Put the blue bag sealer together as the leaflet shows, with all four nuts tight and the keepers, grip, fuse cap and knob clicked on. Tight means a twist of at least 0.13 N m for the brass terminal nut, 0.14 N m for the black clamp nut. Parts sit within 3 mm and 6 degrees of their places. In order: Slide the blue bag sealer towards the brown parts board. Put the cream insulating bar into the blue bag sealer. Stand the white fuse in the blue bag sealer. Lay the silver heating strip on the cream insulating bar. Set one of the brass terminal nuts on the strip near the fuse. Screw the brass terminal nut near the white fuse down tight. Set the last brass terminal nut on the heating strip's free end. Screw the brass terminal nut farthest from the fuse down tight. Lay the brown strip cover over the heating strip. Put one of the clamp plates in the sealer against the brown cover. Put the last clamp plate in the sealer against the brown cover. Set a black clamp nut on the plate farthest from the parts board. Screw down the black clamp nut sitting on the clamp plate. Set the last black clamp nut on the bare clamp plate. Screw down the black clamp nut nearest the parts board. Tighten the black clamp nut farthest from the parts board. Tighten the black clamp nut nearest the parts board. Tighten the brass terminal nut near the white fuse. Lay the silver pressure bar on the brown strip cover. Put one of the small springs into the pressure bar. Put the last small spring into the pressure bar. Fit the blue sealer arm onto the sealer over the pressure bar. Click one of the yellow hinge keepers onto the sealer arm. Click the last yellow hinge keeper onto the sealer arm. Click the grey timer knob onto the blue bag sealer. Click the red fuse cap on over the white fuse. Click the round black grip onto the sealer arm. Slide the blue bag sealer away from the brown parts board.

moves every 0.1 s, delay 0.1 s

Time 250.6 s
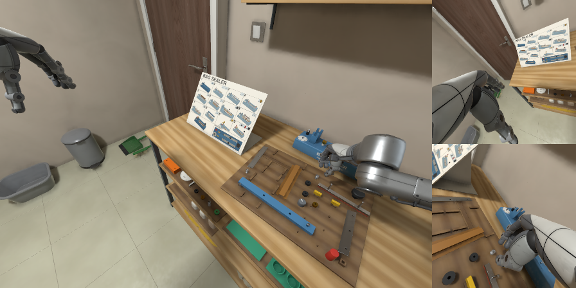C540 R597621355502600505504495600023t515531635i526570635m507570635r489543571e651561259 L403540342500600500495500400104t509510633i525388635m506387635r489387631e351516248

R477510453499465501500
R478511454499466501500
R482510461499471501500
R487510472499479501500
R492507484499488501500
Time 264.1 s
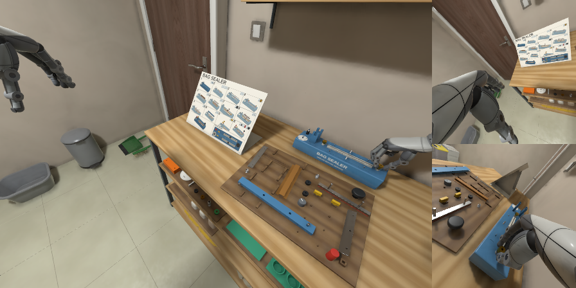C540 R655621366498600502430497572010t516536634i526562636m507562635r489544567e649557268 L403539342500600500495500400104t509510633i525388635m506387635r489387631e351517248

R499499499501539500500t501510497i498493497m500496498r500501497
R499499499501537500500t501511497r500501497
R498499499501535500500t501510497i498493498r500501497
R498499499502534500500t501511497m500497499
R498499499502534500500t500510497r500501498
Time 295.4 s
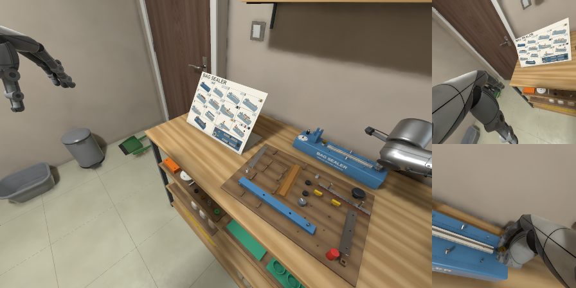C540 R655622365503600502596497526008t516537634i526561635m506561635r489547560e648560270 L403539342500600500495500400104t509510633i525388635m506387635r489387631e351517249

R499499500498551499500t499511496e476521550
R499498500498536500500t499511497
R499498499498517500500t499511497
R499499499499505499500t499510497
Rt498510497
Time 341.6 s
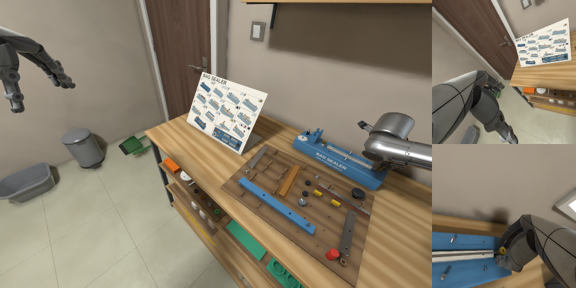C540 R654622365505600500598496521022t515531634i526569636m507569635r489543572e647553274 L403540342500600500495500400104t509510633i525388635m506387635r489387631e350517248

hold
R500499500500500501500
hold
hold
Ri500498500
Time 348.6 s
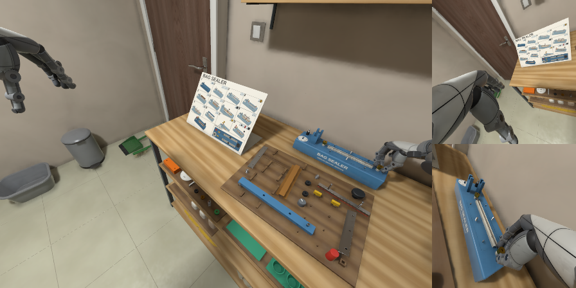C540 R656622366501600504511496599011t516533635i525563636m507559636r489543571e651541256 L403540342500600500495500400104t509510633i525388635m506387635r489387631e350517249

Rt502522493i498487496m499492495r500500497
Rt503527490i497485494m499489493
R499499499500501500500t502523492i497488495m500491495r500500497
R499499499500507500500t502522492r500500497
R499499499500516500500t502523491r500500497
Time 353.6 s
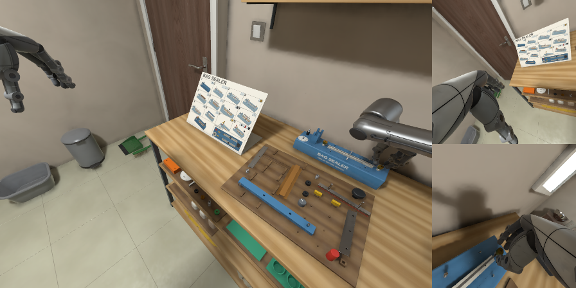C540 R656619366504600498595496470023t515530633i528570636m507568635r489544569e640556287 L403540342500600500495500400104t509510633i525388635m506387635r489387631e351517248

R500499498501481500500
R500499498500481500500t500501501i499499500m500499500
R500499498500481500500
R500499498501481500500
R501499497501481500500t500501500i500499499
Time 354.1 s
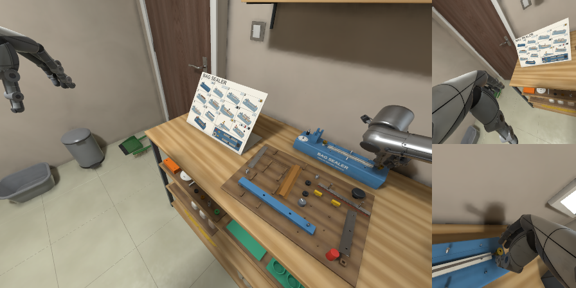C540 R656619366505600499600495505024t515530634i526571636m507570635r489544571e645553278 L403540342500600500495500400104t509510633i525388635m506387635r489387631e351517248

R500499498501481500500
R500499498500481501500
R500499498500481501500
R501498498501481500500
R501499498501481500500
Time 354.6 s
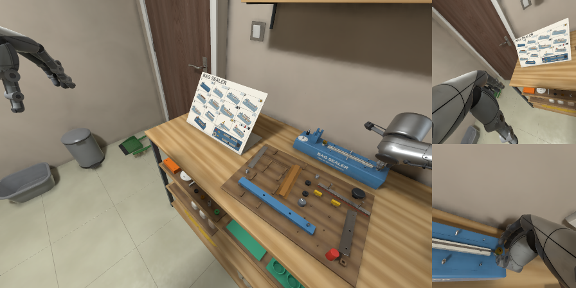C540 R656619365504600501591496542023t515531634i526570635m507570635r489544571e649549267 L403540342500600500495500400104t509510633i525388635m506387635r489387631e350517248

R501499498501481500500
R500499498501481501500
R500499497501481501500
R501499497500481500500
R501499498500481500500e501490491
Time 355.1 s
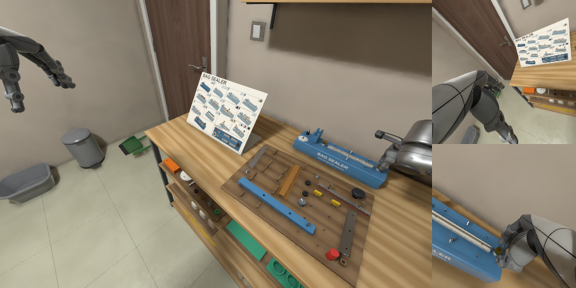C540 R656619365504600503573495568023t515531634i526570635m507570635r489544571e650546260 L403540342500600500495500400104t509510633i525388635m506387635r489387631e350517249

R501498498501482500500
R501498498501484501500
R501500497500489501500
hold
hold
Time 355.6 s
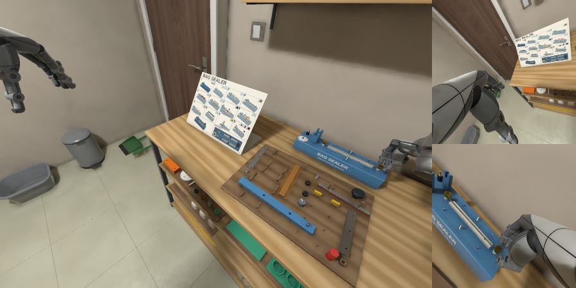C540 R657619364503600504550495586023t515531634i526570635m507570635r489544571e651542256 L403540342500600500495500400104t509510633i525388635m506387635r489387631e350517249

hold
hold
hold
R500498499
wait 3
R498500502500499500500
R497502505
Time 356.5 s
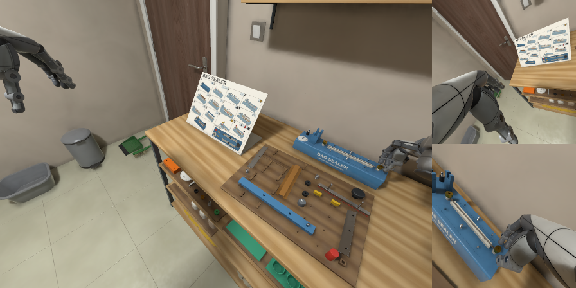C540 R657619364502600504550496587023t515531634i526570635m507570635r489544571e651542255 L403540342500600500495500400104t509510633i525388635m506387635r489387631e350517249

R497506505500499500500
R499508502
R500505499
R500501498501500500500
hold
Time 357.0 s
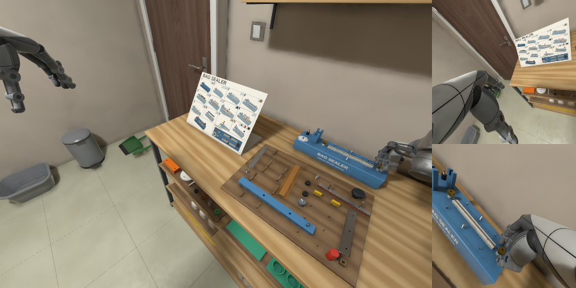C540 R656622366502600503548496587023t515531634i526570635m507570635r489544571e651544257 L403540342500600500495500400104t509510633i525388635m506387635r489387631e350517248

hold
Rt500501500i500499500m500499500
Rt501504500i500496500m500495500
hold
Rt501504500i500496500m500495500
Rt500501500i500496500m500495500
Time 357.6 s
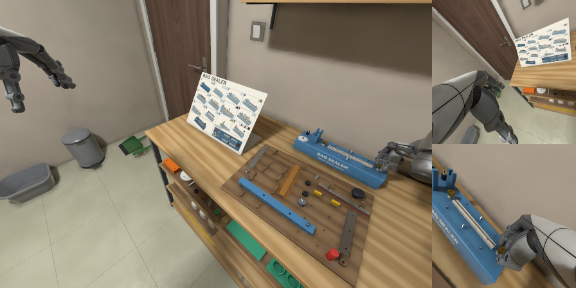C540 R656622366502600504548495587017t516533634i526567635m507566635r489544571e651544257 L403540342500600500495500400104t509510633i525388635m506387635r489387631e350517249

Rt500498500i500496500m500495500
Ri500495500m500495500
Ri500495500m500500499
R499499499t500505499i499498499m500497498
Rt502518495i498493497m499492496r500500498
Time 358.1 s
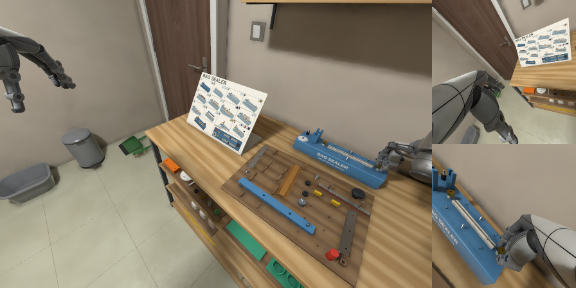C540 R656622366502600504548495587012t516533634i526561636m507561635r489544571e651544257 L403540342500600500495500400104t509510633i525388635m506387635r489387631e350517248

Rt502525492i497490495m499488495r500500497
Rt502524491i497488495r500500497
R499498500500501500500t502524491i497487494m500490495r500500497
R499498500500508500500t502523492i497486495r500500497
R498498499500516500500t502525490i497485494r500501497
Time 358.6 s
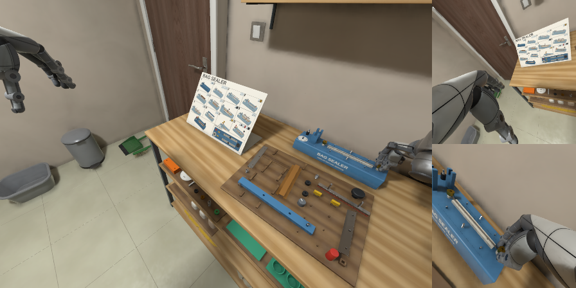C540 R656622366502600504550496587007t516536634i525562635m507558634r489544567e651544257 L403540342500600500495500400104t509510633i525388635m506387635r489387631e350517249

R498498499500522500500t502529488i497484494m499489494r500501497
R498498500500526500500t503531486i497482493m499486493r500501497
R499498500500528500500t503532485i496482492m499484492r500501497
R498499500500529500500t503532485i496484492m498484491r500501497
R498499500500529500500t503533485i495485493r500501498
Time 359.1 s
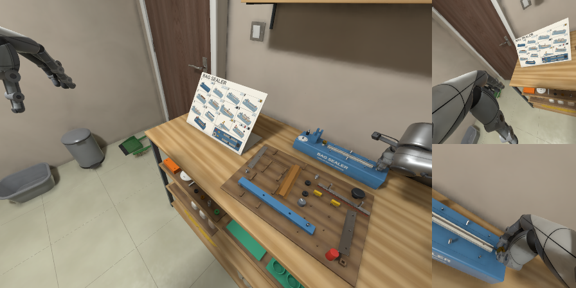C540 R656622366503600503581496559007t516536634i526560635m510559635r489546562e650548263 L403540342500600500495500400104t509510633i525388635m506387635r489387631e350517249

R498499500500528499500t503533485m496483490
R499499500499526499500t503533485m498482490e491509526
R499499500499523500500t503533485
R498498501500514500500t503533485i497483492
Rt503533485i497480491m500494497
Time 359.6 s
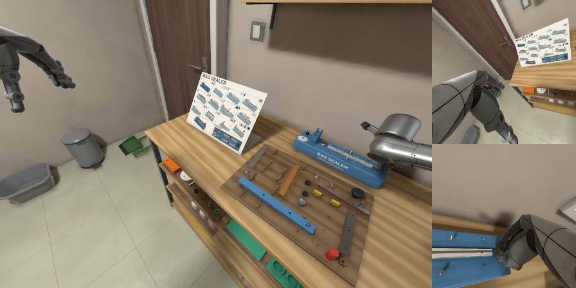C540 R656622366504600501598496519002t516537633i525563636m505550630r489547560e647552274 L403540342500600500495500400104t509510633i525388635m506387635r489387631e351517249

Rt502531486m500498500
R501499501t503533485i496477490m500497500
Rt502525490i497482493m500498499
Rt500509497i500494498m500500499
Rt500500499i501500500m500501500
Rt500499500i499501500m500502500
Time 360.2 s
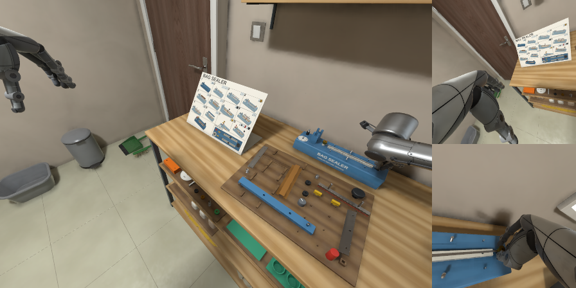C540 R656622366504600501598495517000t516537633i527563636m505544627r489547560e646553275 L403540342500600500495500400104t509510633i525388635m506387635r489387631e351517249

Ri499501500m500503501
Ri499501500
Rt500499499i500503499m500506502
Rt499495499i500506499m500517505r500499503
Rt499493500i500505500m500521507r500499506
Rt499496501m501527510r500499506
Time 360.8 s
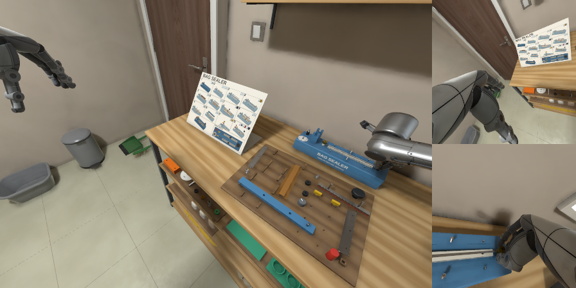C540 R656622366504600501598495517011t516532633i526569635m505549625r489546562e646553275 L403540342500600500495500400104t509510633i525388635m506387635r489387631e351517249

Rt500500501m502531510r500499506
Rm503525507r500498505
Rm501501501
Rt500501500m500491499
R499497498m499490499
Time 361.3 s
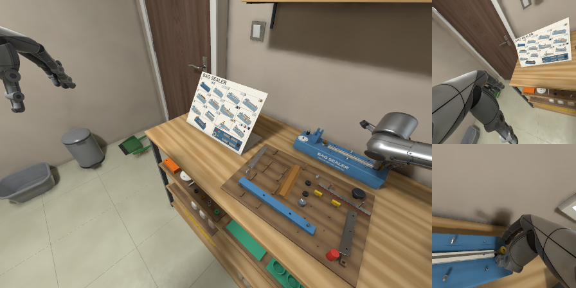C540 R656622366504600501599496517029t515530634i526571636m508581637r489543570e646553275 L403540342500600500495500400104t509510633i525388635m506387635r489387631e350517248

R499494498
R500489499
R500482499m500499500r500500501
R500478499
R500481499
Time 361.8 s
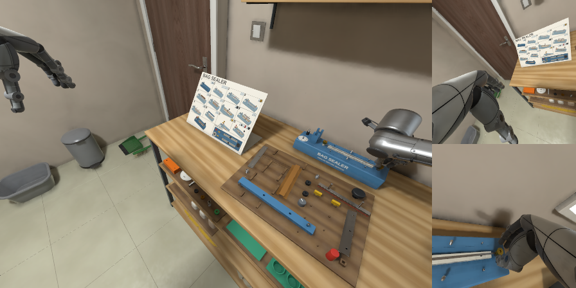C540 R656618366505600501599495517023t515531634i526570636m507571636r489543571e646551274 L403540342500600500495500400104t509510633i525388635m506387635r489387631e350517248

R500486499
R500492499
hold
hold
hold
B502505497
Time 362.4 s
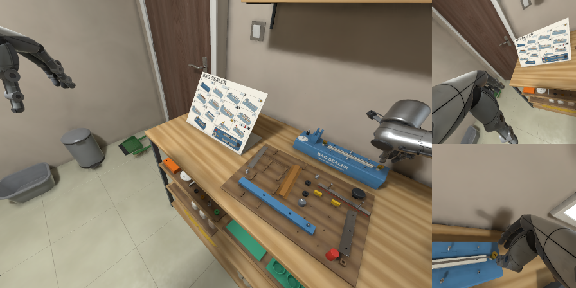C540 R656612366504600501599495517023t515531634i526570636m507570636r489543572e647549274 L403540342500600500495500400104t509510633i525388635m506387635r489387631e350517248

B506513491
B510522484
B514531478
B518539473
B522546467
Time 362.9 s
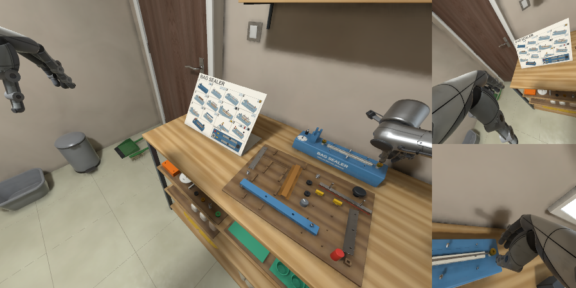C540 R656613366504600501599496517023t515531634i526570636m507570636r489543572e644549274 L403540342500600500495500400104t509510633i525388635m506387635r489387631e348517252

B525552463
B528558459
B530562456
B531564454
B531563455
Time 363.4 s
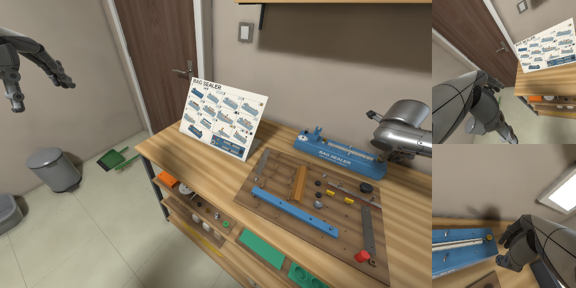C540 R656612366504600501599496517023t515531634i526570636m507570636r489543572e646549274 L403539342500600500495500400104t509510633i525388635m506387635r489387631e350517249

B532564455
B531562456
B528558458
B526554461
B523548466
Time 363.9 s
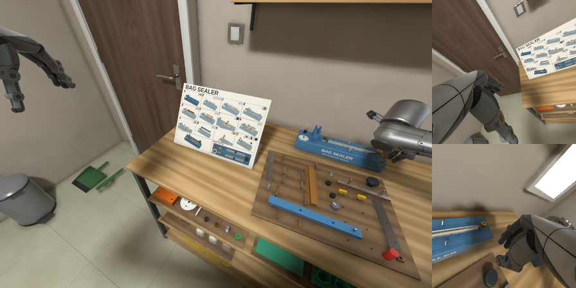C540 R656612366505600501599495517023t515531634i526570636m507570636r489543572e647549273 L404540342500600500495500400104t509510633i525388635m506387635r489387631e351517248

B520541471
B515533477
B511525482
B507515489
hold
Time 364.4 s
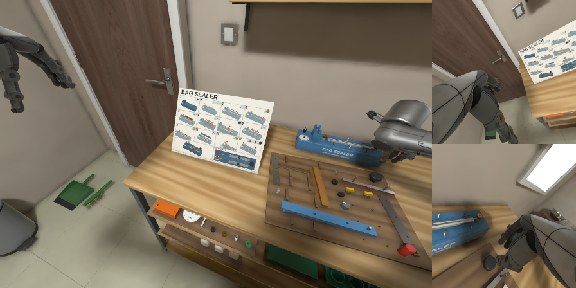C541 R657612366505600501599495517023t515531634i526570636m507570636r489543572e647549273 L404540341500600500495500400104t509510633i525388635m506387635r489387631e351517248

hold
hold
hold
hold
hold
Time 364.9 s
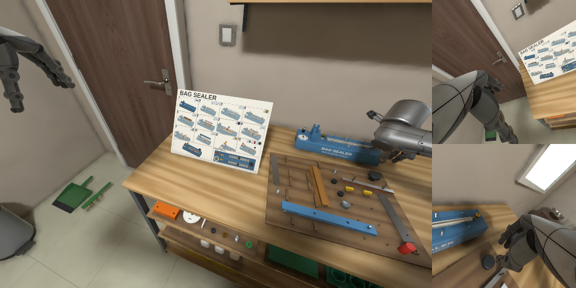C540 R656612366504600501599496517023t515531634i526570636m507570636r489543572e646549274 L403539342500600500495500400104t509510633i525388635m506387635r489387631e350517249

hold
R500499499
hold
hold
hold
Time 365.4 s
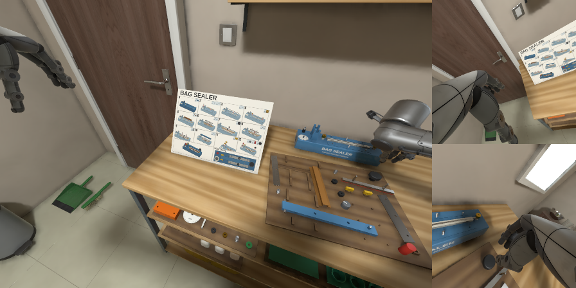C540 R656612366504600501599495517023t515531634i526570636m507570636r489543572e647549274 L403540342500600500495500400104t509510633i525388635m506387635r489387631e351517248

Rt500498501i500502501m500499499
Rt498489502i499514502m499489491
Rt496475502i496528502m499477472
Rt495469499i492534498m500479456
Rt496471497i493525496m501491460
Ri495513497m501499480
Rm500500494
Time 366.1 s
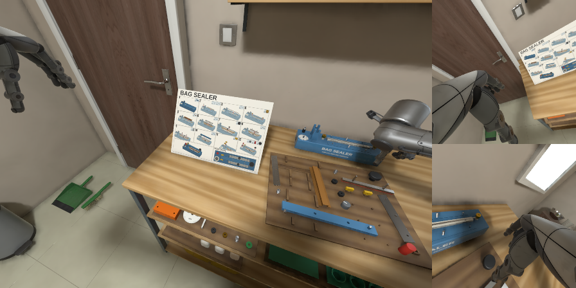C540 R656612366504600501599495517068t509494634i518610635m506546585r489543572e647549274 L403540342500600500495500400104t509510633i525388635m506387635r489387631e351517248

Rm500501496
Rt500501500i500499500
R496499498500495500500t501506501i500496501
R491500497499488500500t502509501i500494501
R484501495498479501500t502510500i500494499
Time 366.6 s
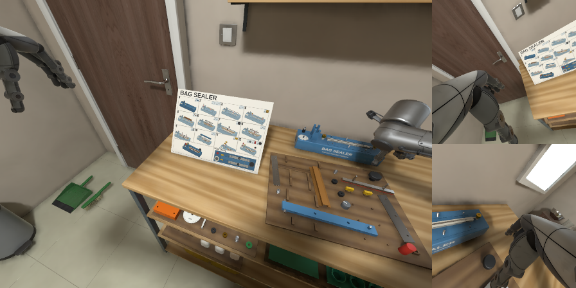C540 R655612366505600501598495521065t509494634i517605636m506547580r489543572e647548272 L403540342500600500495500400104t509510633i525388635m506387635r489387631e350517248

R478503494498471501500t502510500i500496499
R476504493498467502500t502510497i500496498
R475506493498466503500t502510494i499495499
R474506494498465503500t503510491i500492495
R474506494498465503500t502509491i500491492
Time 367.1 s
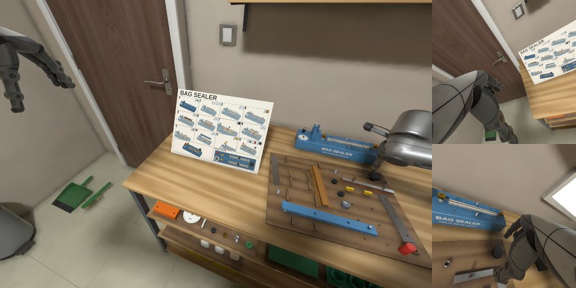C540 R645615363503600498577499564045t512510631i516596635m506547580r489543572e650545263 L403540342500600500495500400104t509510633i525388635m506387635r489387631e351517249

R475507494498465504500t502510494i500491490
R475507494498465505500t502509498i500491493
R475507493498465505500i501491497
R475507493498465505500i501490499e499491498
R475507494498466505500t500502500i500494500e499493501
